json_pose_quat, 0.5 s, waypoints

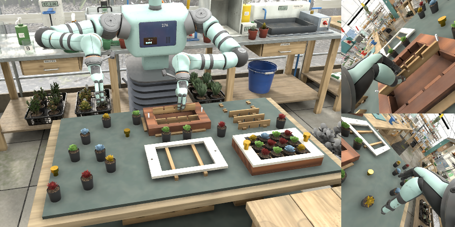R 498 -302 174, 0 0 -100, 100 0 0, 81, tips 13 -10 103, 18 89 104, 3 90 105. L 479 21 70, 8 -10 -99, -100 5 -8, 1, tips 13 -30 104, 17 -43 105, 3 -43 106. Base. Camera 1617 -262 699, -85 18 -49, 21 98 0
{"right": {"position": [0.498, -0.302, 0.174], "rotation": [0.000, -0.708, -0.706, 0.001], "gripper": 0.081, "thumb": [0.013, -0.010, 0.103], "index": [0.018, 0.089, 0.104], "middle": [0.003, 0.090, 0.105]}, "left": {"position": [0.479, 0.021, 0.070], "rotation": [0.005, 0.686, -0.724, 0.063], "gripper": 0.001, "thumb": [0.013, -0.030, 0.104], "index": [0.017, -0.043, 0.105], "middle": [0.003, -0.043, 0.106]}, "base": [0.000, 0.000, 0.000]}

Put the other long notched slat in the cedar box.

{"right": {"position": [0.498, -0.303, 0.174]}, "left": {"position": [0.478, 0.023, 0.067], "rotation": [0.003, 0.688, -0.723, 0.061], "gripper": 0.000, "thumb": [0.014, -0.040, 0.101], "index": [0.017, -0.038, 0.103], "middle": [0.004, -0.040, 0.104]}}
